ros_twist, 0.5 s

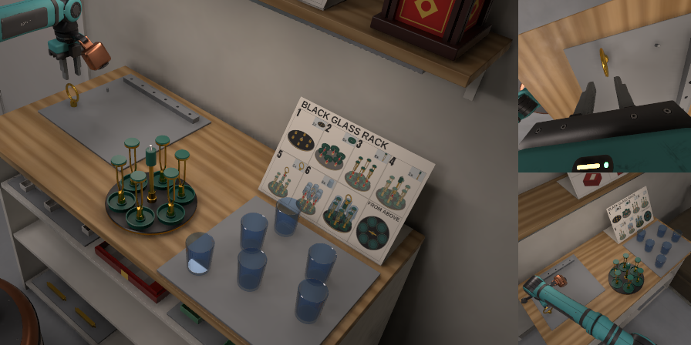R 740 36 140, 0 0 -100, 96 -27 0, 34. Base. Camera -449 -1083 1064, 73 27 -63, 43 -90 11

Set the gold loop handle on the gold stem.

twist: {linear: {x: 0.002, y: 0.007, z: -0.034}, angular: {x: -0.01, y: -0.01, z: 0.03}}
gripper: {position: 0.034}
cmd_vel: {linear: {x: 0.000, y: 0.000}, angular: {z: 0.000}}
